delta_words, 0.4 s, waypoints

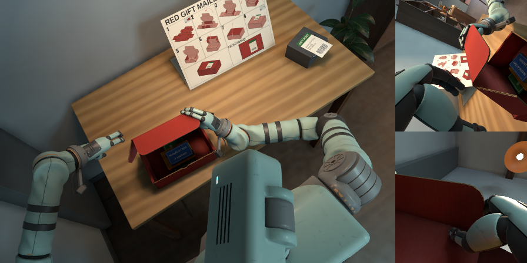R -139 826 445, -95 0 31, 0 -100 1, 0, tips 19 42 101, 13 59 107, 3 49 106. L -350 783 329, 0 93 38, -78 24 -58, 59, tips 13 -3 105, 18 -75 105, 3 -75 105. Base. Camera 1811, -11 90 42, 99 12 0

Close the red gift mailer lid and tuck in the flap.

R up 24 near 2 tipnear 18 tipright 9 open 15t496484502i501493496m500507498 L left 1 down 1 away 2 tipaway 0t500500500i500500499m500500500 B500500500
